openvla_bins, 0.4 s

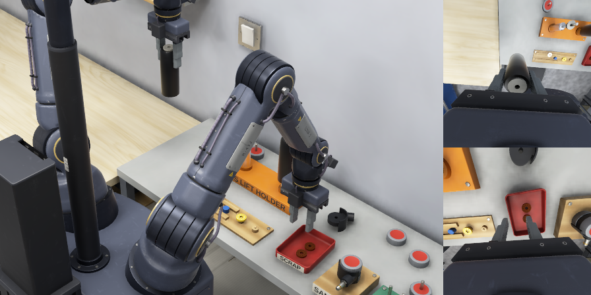R 198 184 1751, -1 81 58, 72 41 -56, 39. L -136 -232 1851, -1 81 58, 71 42 -57, 50. Base. Camera 1240, 1 -81 -58

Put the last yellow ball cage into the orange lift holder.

66 109 155 129 128 128 89 128 128 128 128 128 128 92 128 128 128
